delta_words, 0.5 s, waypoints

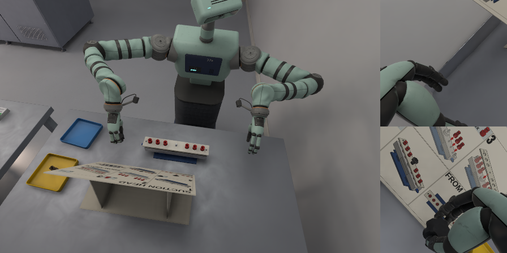R -252 626 386, -1 100 -5, -6 -5 -100, 24, tips 13 21 104, 21 57 105, 5 58 105. L 265 582 337, -6 93 -37, 12 38 92, 60, tips 12 -3 105, 20 -76 105, 5 -76 106. Base. Camera 1611, 5 81 58, 100 -6 0

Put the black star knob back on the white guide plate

R right 96 up 17 tipnear 14 ccw 30 tipleft 5 close 15t501523493i498489497m500489496 L right 0 close 1t500500500i500500500m500500500 B500500500
